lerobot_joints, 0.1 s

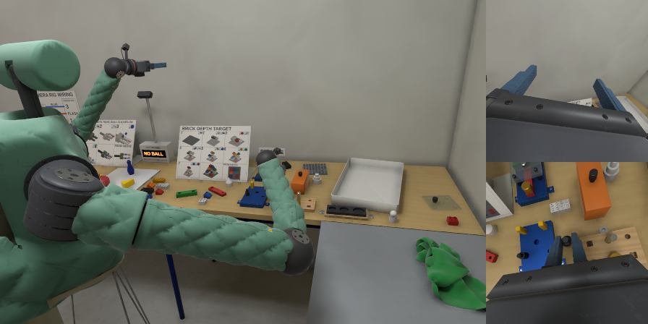R joints 62 20 -72 94 -135 60 28, 865 148 109, 49 46 -74, 68 -73 0, 18. L joints -5 68 51 136 -140 76 39, 548 634 628, 93 37 -7, 37 -93 -2, 110. Torso joints 704. Base. Camera 133 -950 767, 43 82 -39, 87 -49 -9
{"right_j1.pos": 61.7, "right_j2.pos": 20.2, "right_j3.pos": -72.3, "right_j4.pos": 93.6, "right_j5.pos": -135.0, "right_j6.pos": 59.5, "right_j7.pos": 27.9, "right_grip.pos": 16, "left_j1.pos": -5.5, "left_j2.pos": 68.2, "left_j3.pos": 51.4, "left_j4.pos": 136.5, "left_j5.pos": -140.0, "left_j6.pos": 76.0, "left_j7.pos": 39.1, "left_grip.pos": 100, "t1.pos": 703.6, "forward.pos": 0.0, "left.pos": 0.0, "turn_left.pos": 0.0}

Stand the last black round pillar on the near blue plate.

{"right_j1.pos": 60.7, "right_j2.pos": 18.1, "right_j3.pos": -73.2, "right_j4.pos": 95.6, "right_j5.pos": -138.4, "right_j6.pos": 61.6, "right_j7.pos": 31.8, "right_grip.pos": 0, "left_j1.pos": -5.5, "left_j2.pos": 68.2, "left_j3.pos": 51.3, "left_j4.pos": 136.5, "left_j5.pos": -140.0, "left_j6.pos": 76.0, "left_j7.pos": 39.2, "left_grip.pos": 100, "t1.pos": 703.7, "forward.pos": 0.0, "left.pos": 0.0, "turn_left.pos": 0.0}
